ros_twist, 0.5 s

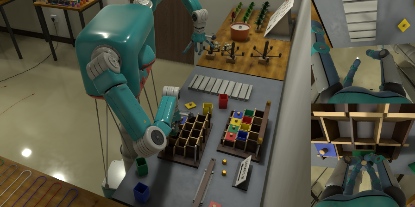R 259 -125 89, 2 5 -100, -80 -60 -4, 7, tips 0 -9 122, 12 0 123, 0 11 122, -8 0 122. L 325 386 229, -1 0 -100, 48 -88 0, 23, tips 0 18 123, 96 0 108, 0 -18 123, -92 0 112. Base. Camera 434 -1110 1045, -19 76 -62, 98 21 -5

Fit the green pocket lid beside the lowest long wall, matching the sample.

right_twist: {linear: {x: 0.017, y: -0.004, z: -0.013}, angular: {x: 0.02, y: -0.01, z: 0.00}}
right_gripper: {position: 0.000}
right_thumb: {thumb_x: 0.000, thumb_y: 0.000, thumb_z: 0.000}
right_index: {index_x: 0.000, index_y: 0.000, index_z: 0.000}
right_middle: {middle_x: 0.000, middle_y: 0.000, middle_z: 0.002}
right_ring: {ring_x: 0.000, ring_y: 0.000, ring_z: 0.000}
left_twist: {linear: {x: 0.000, y: 0.000, z: 0.000}, angular: {x: 0.00, y: 0.00, z: 0.00}}
left_gripper: {position: 0.023}
left_thumb: {thumb_x: 0.000, thumb_y: 0.000, thumb_z: 0.000}
left_index: {index_x: 0.000, index_y: 0.000, index_z: 0.000}
left_middle: {middle_x: 0.000, middle_y: 0.000, middle_z: 0.000}
left_ring: {ring_x: 0.000, ring_y: 0.000, ring_z: 0.000}
cmd_vel: {linear: {x: 0.000, y: 0.000}, angular: {z: 0.000}}
